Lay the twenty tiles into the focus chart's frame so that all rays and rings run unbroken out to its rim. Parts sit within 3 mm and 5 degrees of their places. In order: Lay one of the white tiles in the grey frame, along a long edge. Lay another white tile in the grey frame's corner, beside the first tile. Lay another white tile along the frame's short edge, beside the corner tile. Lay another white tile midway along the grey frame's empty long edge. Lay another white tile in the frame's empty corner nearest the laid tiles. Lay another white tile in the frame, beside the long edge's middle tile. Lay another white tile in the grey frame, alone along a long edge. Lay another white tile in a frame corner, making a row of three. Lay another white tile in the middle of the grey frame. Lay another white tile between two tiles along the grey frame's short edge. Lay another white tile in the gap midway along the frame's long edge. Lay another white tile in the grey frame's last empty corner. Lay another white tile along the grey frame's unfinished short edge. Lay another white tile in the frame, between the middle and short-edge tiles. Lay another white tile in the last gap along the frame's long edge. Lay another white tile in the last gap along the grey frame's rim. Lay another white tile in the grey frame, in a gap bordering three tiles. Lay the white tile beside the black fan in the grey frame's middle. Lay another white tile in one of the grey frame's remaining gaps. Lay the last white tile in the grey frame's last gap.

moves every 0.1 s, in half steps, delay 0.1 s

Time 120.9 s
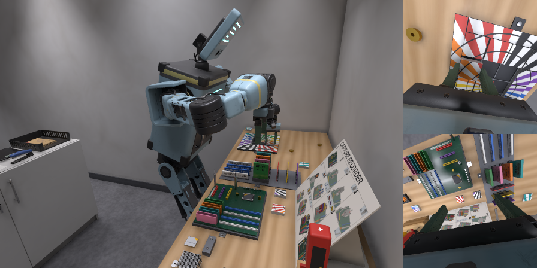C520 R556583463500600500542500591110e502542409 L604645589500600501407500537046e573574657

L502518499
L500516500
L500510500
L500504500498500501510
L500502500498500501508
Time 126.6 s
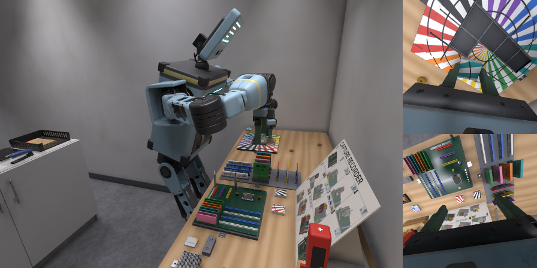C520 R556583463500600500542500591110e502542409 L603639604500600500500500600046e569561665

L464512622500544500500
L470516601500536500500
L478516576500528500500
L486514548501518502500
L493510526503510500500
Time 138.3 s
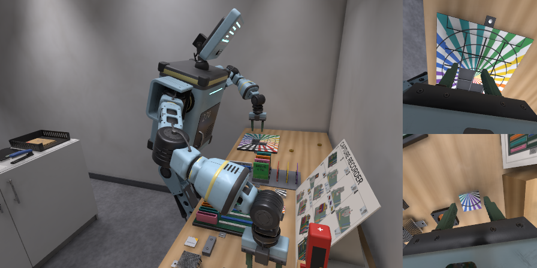C520 R534645362500600500590500457062e473563403 L590634623499600500593501464054e552538675

R502512499
R502510499
R500508500
R501504502502500499475
hold
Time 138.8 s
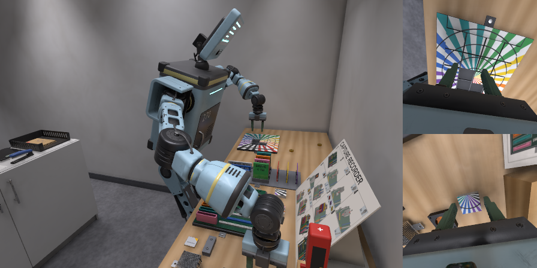C520 R534647362500600500590500457062e475565403 L590634623499600500593501464054e552538675

R500500500
hold
R500498500
R500488500
R503476503500502500500
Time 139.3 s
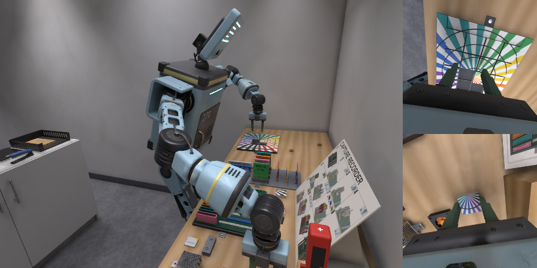C520 R534647362500600501590500457046e475565403 L590634623499600500593501464054e552538675

R511458519500510500500
R524446540498522501500
R543450573498538501500
R558466600500550500500
R564474611500556500500
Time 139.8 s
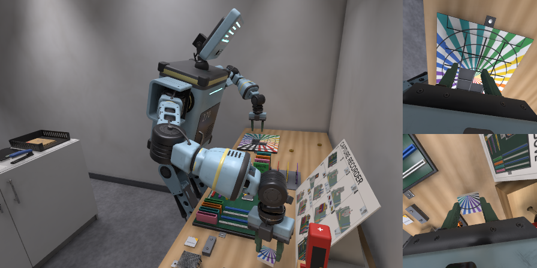C520 R541635374500600500578500438046e472560402 L590634623499600500593500464054e552538675

R567472611500560500500
R568472612500560500500e546494505
R566474612500558500500e556494508
R567474611500558500500e562498511
R567474611503560500500e568502516
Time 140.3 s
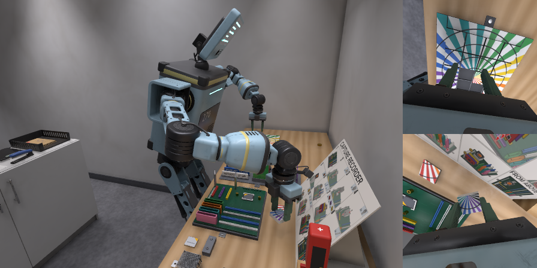C520 R560628405500600499534499406046e482559403 L590634623499600500593501464054e552538675

R567472611502560499500e573502522
R566472609500558500500e579500528
R566476612500558500500e583502537 L500502500
R567480611500560500500e587502544
R567480611500560500500
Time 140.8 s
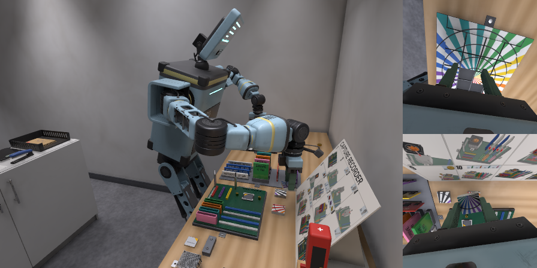C520 R578620436500600500479500402046e503559410 L591634622499600500593500464054e552539675

R566484612500560500500
R568482612500558500500
R568486612500558500500
R568488612499560498500
R566490606499558498500
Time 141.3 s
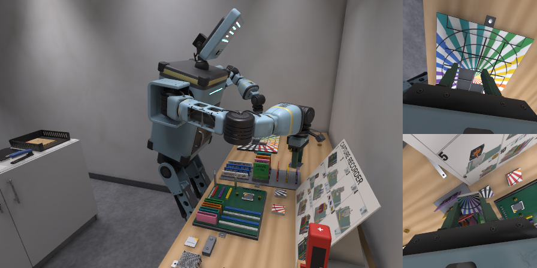C520 R597616468500600500430500429046e527560428 L590634622499600500593501464054e552539675

R553494588500546500500
R539498564500534500500
R522502536500520497500
R513504518500510497500
hold
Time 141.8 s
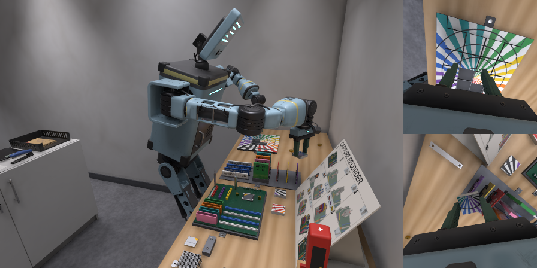C520 R608615486500600500410500456046e541560448 L591635623499600500593501464054e552539675

hold
hold
B499501503
B497502510
B494504522
B491506533
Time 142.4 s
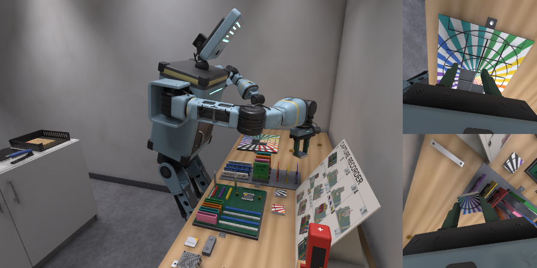C520 R610616490500600500411500455046e543560452 L588634625499600500594501466054e547539679

R498498504 B487508544
B484509553
R498498501500502500500 B482510561
B481511567
B479512572
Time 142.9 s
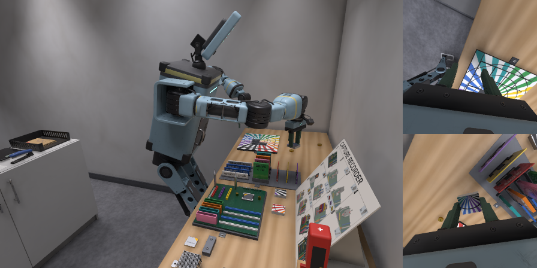C520 R612616519500600500419500441046e553560469 L568635649499600500598501482054e521539693

B478513575
B478513576
B478512575
B478512573
B479512569
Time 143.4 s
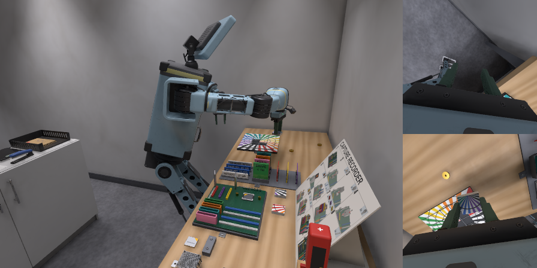C520 R606616567500600500439500421046e563560502 L527635679500600499599500511054e468538708

B481511564
B484509556
B487508548
B489507538
B492505527
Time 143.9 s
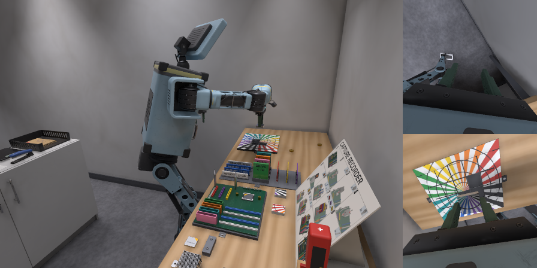C520 R590615604500600500459500409046e564560531 L487634694500600499594500534054e424538709

B496503516
hold
hold
hold
hold
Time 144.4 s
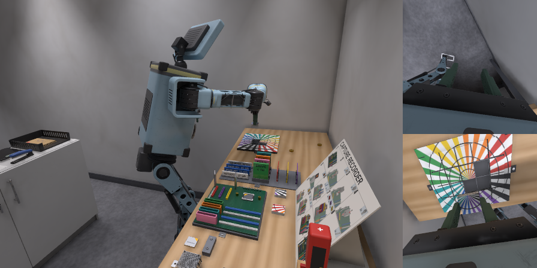C520 R586616612500600500464500407046e563560537 L478634696500600499592500539054e413539708

hold
R500508500
R502518499
R500536497
R500552497
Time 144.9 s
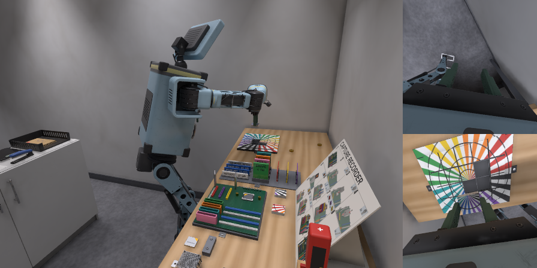C520 R585618612500600500464500407046e563561537 L478634697500600499592501539054e414539708

R500572494500502500500
R500582494
R502574496
R502556496
R500534497
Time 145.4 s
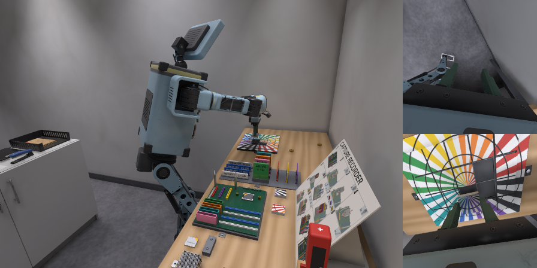C520 R586636610500600500464500407046e561570538 L478635696500600499592501539054e414539708

R500518500
R500508500
hold
hold
hold
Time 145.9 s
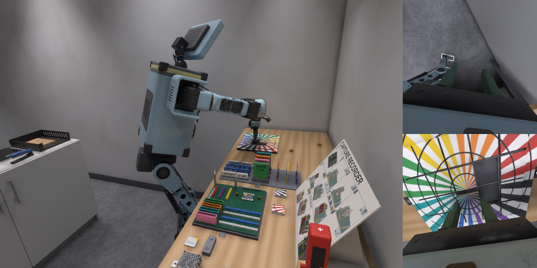C520 R586642610500600500464500407046e560573538 L478634697500600499592501539054e414539708

R504502499
R507504499
R506508500
R503512500500502497500
R502512499
R500510500500500500500
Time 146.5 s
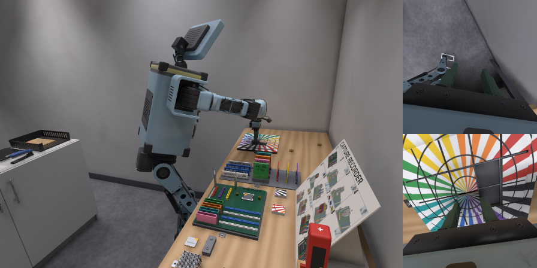C520 R587644610501600500463501407046e559574539 L478634697500600499592501539054e414539708

R500508500
R500504500500500500510
R500500500500500500508
hold
hold
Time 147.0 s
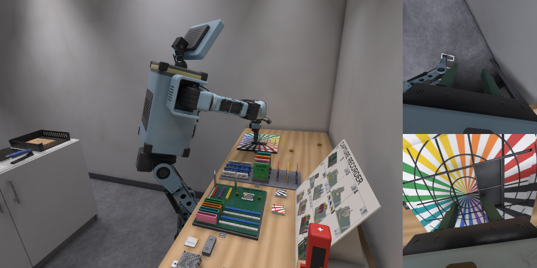C520 R587645610501600500463501407054e559574539 L478634697500600499592501539054e414539708

hold
hold
R499490496
R498480486500500500508
R497474456
R492474426
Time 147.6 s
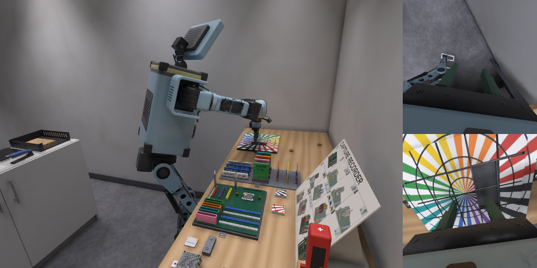C520 R587642607501600500463501407062e560573537 L478635697500600499592501539054e414539708

R489468397
R486460378498502501500
R484458369
R484458369
R484458369
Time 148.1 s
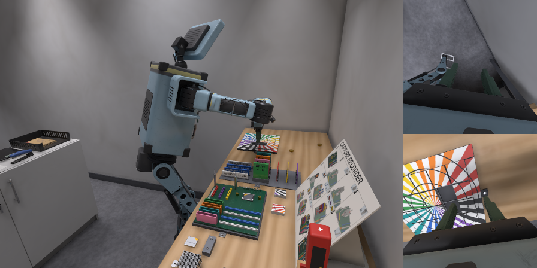C520 R583632577501600500462501407062e566569505 L478634696500600499592501539054e414539708

R486458368500502503500
R486458368e461464376
R484458369e451462379
R485462371e440466386
R486470368498502501500
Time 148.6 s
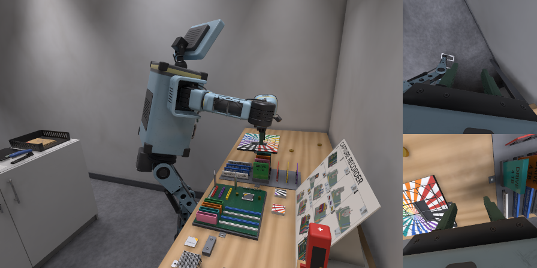C520 R579621541501600500461501408062e557560470 L478635696500600499592501539054e414539708

R487480367
R484494367
R484500367500502500500
R486500365
R486500365
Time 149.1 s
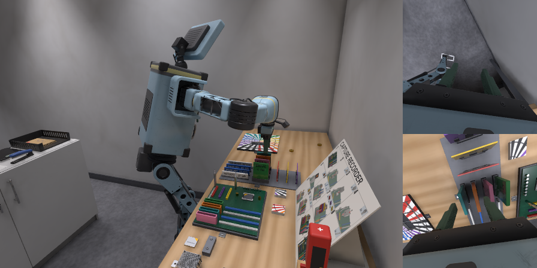C520 R575617503501600500460501408062e533553443 L478634696500600499592500539054e414539708

R486500365500502503500
R486506365
R487516370500502500500
R486540378e439488483
R487566385
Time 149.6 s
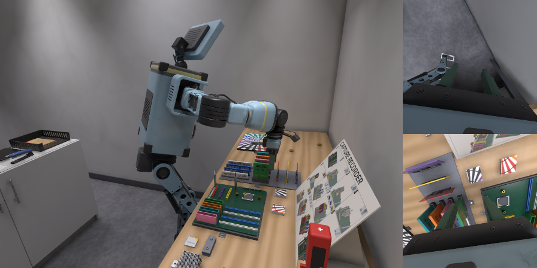C520 R571620466500600501459501409062e507545431 L478634697500600499592500539054e414539708

R489578391
R489578394499502498500
R489564410
R492548431
R495532457
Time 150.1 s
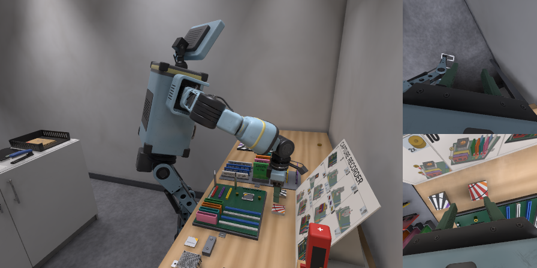C520 R568640438500600500458501409062e502545430 L478634696500600499592501539054e414539708

R499518477
R501506492
hold
R500500500
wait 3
R502504499
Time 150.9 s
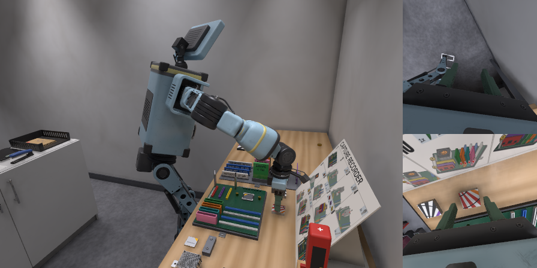C520 R568643433501600500458500409062e503545430 L478634697500600499592501539054e414539708

R503508497
R502512499
R502514499500498500500
R502514499
R500514500
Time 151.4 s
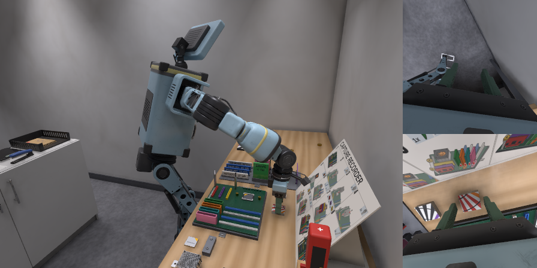C520 R568646433501600500459500409062e505546430 L478634696500600499592501539054e414539708

R500510500
R500504500500500500475
hold
hold
hold
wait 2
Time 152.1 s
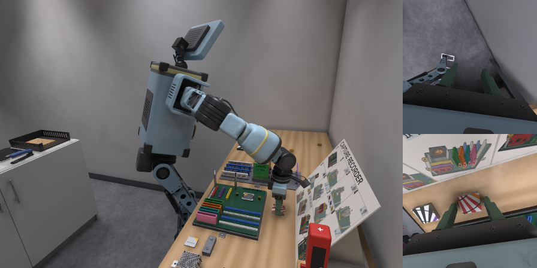C520 R568648433500600500459500409062e506547430 L478634697500600499592501539054e414539708

hold
hold
hold
R500490500
R501476504
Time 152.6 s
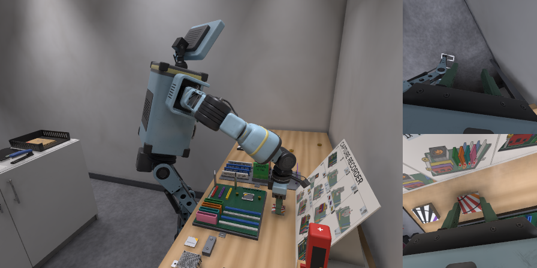C520 R568647433500600500459500409046e506547430 L478634696500600499592501539054e414539708

R504458520500494500500
R506442545501488502500e481496495
R511432572501480502500e483502496
R516428594500472500500
R517428604500470500500
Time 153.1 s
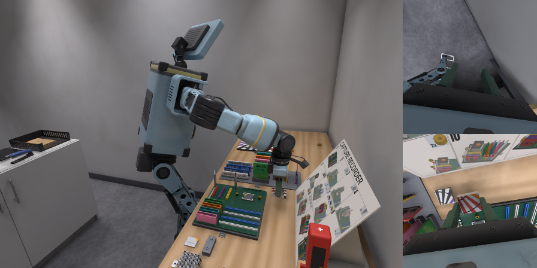C520 R570633445501600500470500405046e502545429 L478634697500600500592500539054e414539708

R516430606501470502500
R519434609500468500500
R519446612500466500500
R518470618501466502500
R519492625501464502500
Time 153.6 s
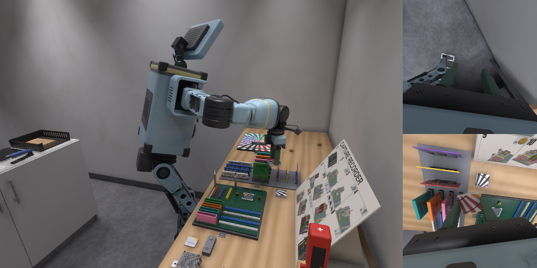C520 R575615476501600500501500400046e510547432 L478634696500600499592501539054e414539708

R519500628500462500500
R520502627500464500500
R520502627500464500500
R520502627502464499500e592516572
R521510624502464499500
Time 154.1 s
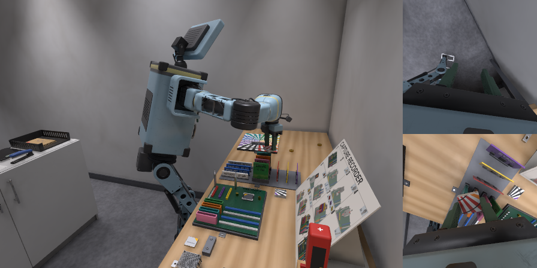C520 R581615512500600500535500406046e536554445 L478634696500600500592501539054e414539708

R519520622500464500500
R519532622500464500500
R520542619502464499500
R518546618502466499500
R518546618502466499500
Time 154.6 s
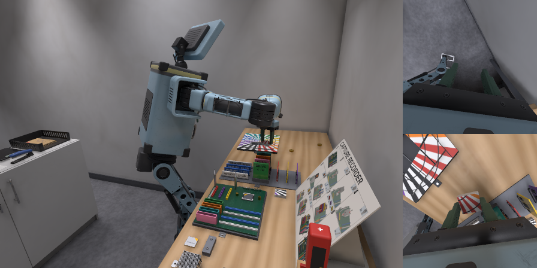C520 R587624549500600500567500426046e560562477 L478634697500600500592501539054e414539708

R520546619502466499500
R520548619502466499500e525522617
R521548618502466499500
R521544615502466499500
R516538596500472500500
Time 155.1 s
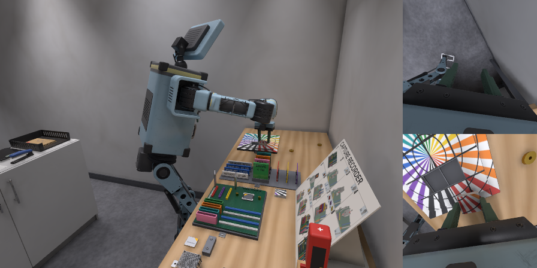C520 R591636579500600500586500449046e566568503 L478634697500600500592501539054e414539708

R512528573502478499500
R509520545502486499500
R507512523502494499500
R503504510
R501500502500498500500
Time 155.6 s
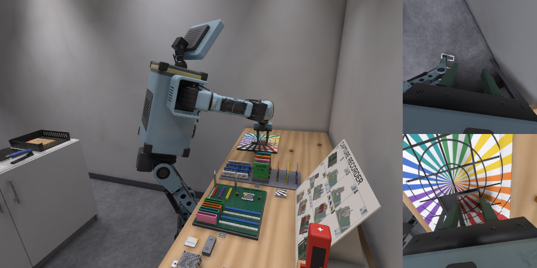C520 R594642594500600500593500463046e564572524 L478634696500600499592501539054e414539708

R502500499
hold
hold
R500506500
R501510502
R501512502
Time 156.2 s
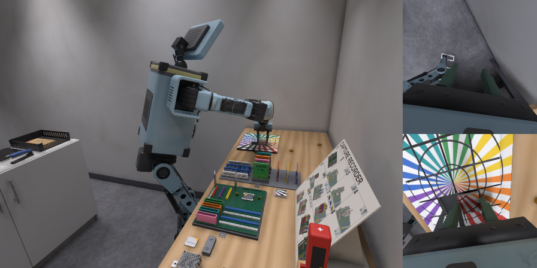C520 R594643594500600500593500463046e564572524 L478634697500600499592501539054e414539708

R500512500
hold
R500504500500500500510
R500502500500500500508
hold
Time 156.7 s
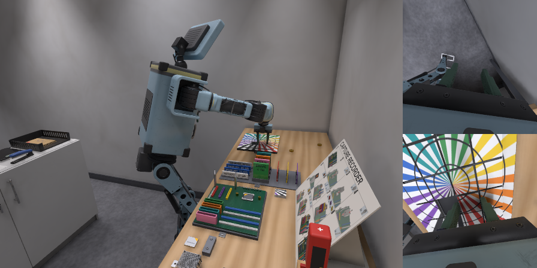C520 R594645594500600500593500463055e564573525 L478634696500600499592501539054e414539708

R500500500
hold
hold
R499490496
R498480486500496500508
R498472460500486500500
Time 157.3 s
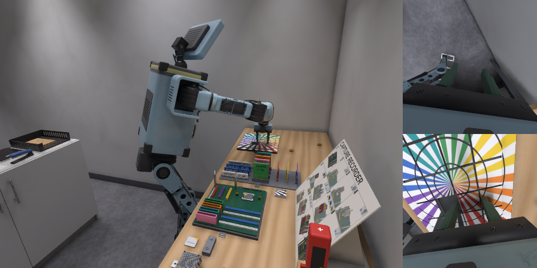C520 R594643593500600500593500464059e564572523 L478634697500600499592501539054e414539708

R493470430500476500500
R488462402500468500500
R486458384500462500500
R485456377498460501500
R484456375500458503500
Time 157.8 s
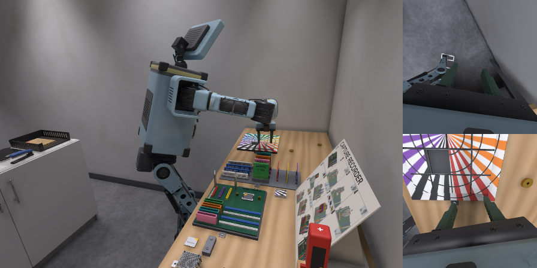C520 R591634569502600500600498491062e566567501 L478634696500600499592501539054e414539708

R485454377500458503500
R485454377498458501500
R485456377498458501500e451462392
R485458377500458500500e442464400
R485468377501458502500e432472403
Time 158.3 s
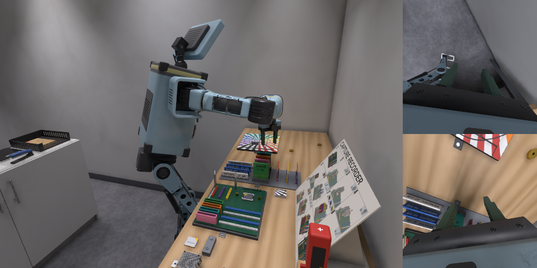C520 R587621535501600500595499531062e556558468 L478635697500600499592501539054e414539708

R487480373500458503500
R485492371498456501500
R485496371500456500500
R485500371500456500500
R484504372500456500500
